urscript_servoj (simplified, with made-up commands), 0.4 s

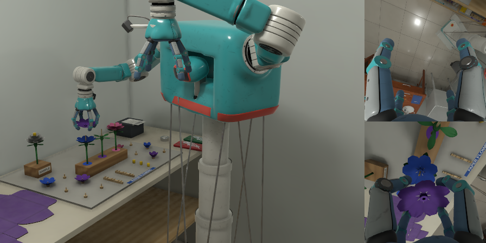R joints -8 60 0 115 58 -95 -70, 300 -484 1031, 2 -2 -100, 1 100 -1, 59, tips 0 -39 123, 33 0 123, 0 33 123, -34 0 123. L joints 89 72 -55 99 -71 111 -38, 424 313 1393, 0 0 -100, 0 -100 0, 126, tips 0 73 123, 73 0 123, 0 -73 123, -73 0 123. Torso joints 672. Base. Camera 1009 1225 1590, -55 -78 -29, -82 57 0
right: servoj([-0.1321, 1.0395, 0.0030, 2.0109, 1.0179, -1.6614, -1.2236])
right: rq_move(135)
right: set_thumb([0.000, -0.039, 0.123])
right: set_index([0.033, 0.000, 0.123])
right: set_middle([0.000, 0.033, 0.123])
right: set_ring([-0.034, 0.000, 0.123])
left: servoj([1.5567, 1.2628, -0.9548, 1.7318, -1.2447, 1.9423, -0.6671])
left: rq_move(0)
left: set_thumb([0.000, 0.073, 0.123])
left: set_index([0.073, 0.000, 0.123])
left: set_middle([0.000, -0.073, 0.123])
left: set_ring([-0.073, 0.000, 0.123])
set_torso([0.672])
set_base([0.000, 0.000, 0.0000])

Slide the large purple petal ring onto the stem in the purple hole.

right: servoj([-0.3801, 1.0266, 0.2238, 2.0581, 1.0367, -1.6330, -1.0966])
right: rq_move(138)
right: set_index([0.032, 0.000, 0.123])
right: set_middle([0.000, 0.032, 0.123])
right: set_ring([-0.033, 0.000, 0.123])
left: servoj([1.5582, 1.2623, -0.9546, 1.7295, -1.2448, 1.9437, -0.6682])
set_torso([0.671])
set_base([0.000, 0.000, 0.0005])
